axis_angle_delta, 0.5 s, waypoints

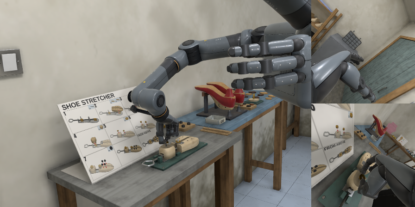R 484 -174 70, 0 1 -100, -56 -83 -1, 7, tips 17 29 108, 25 59 109, 6 45 65, -13 42 58. L 375 424 430, 88 -48 -5, -48 -88 1, 96, tips 17 13 122, 29 -106 123, 6 -107 125, -18 -107 121. Base. Camera 532 894 465, -1 -98 -22, -100 3 -6

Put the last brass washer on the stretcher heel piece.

right position: 0.0 0.0 -1.1; rotation: -0.20 0.46 0.86 0.6; gripper: 0.0; thumb: 0.0 0.3 -0.2; index: -0.1 -0.4 -0.3; middle: 0.0 -0.1 0.1; ring: 0.0 0.0 0.0
left position: 0.0 0.0 0.0; middle: 0.0 0.0 0.0
base: 0.0 0.0 0.0
